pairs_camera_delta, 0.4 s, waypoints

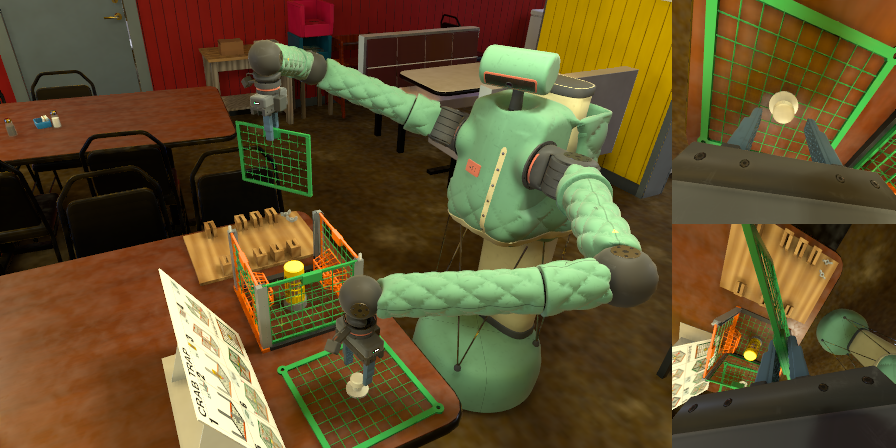R -178 -249 1342, 1 85 53, 46 -48 75, 13. L 48 322 1068, -1 85 53, -57 -44 70, 60. Camera 903, 0 -85 -53

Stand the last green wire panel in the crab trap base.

R: position x=+8 y=+50 z=-86 rotation rx=-0.8 ry=-35.6 rz=-21.8 grip=-13 | L: position x=+0 y=+1 z=+0
